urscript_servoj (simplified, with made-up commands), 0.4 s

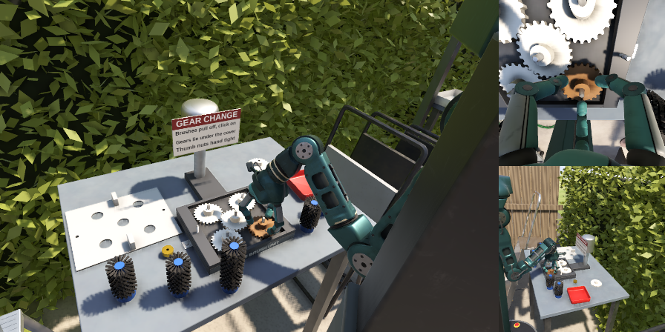R joints -62 3 128 30 -101 144, 184 310 52, 0 0 -100, 37 -93 0, 50, tips 0 -33 152, 28 16 153, -29 17 153. Torso joints 663. Base. Camera -390 206 624, 79 22 -57, 33 -94 10
servoj([-1.0818, 0.0577, 2.2259, 0.5210, -1.7558, 2.5125])
rq_move(169)
set_thumb([0.000, -0.033, 0.152])
set_index([0.028, 0.016, 0.153])
set_middle([-0.029, 0.017, 0.153])
set_torso([0.663])
set_base([0.000, 0.000, 0.0000])

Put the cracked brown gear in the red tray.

servoj([-1.0816, 0.0515, 2.2209, 0.5193, -1.7439, 2.5059])
rq_move(198)
set_thumb([0.000, -0.025, 0.152])
set_index([0.020, 0.012, 0.153])
set_middle([-0.021, 0.012, 0.153])
set_base([0.000, 0.000, 0.0004])
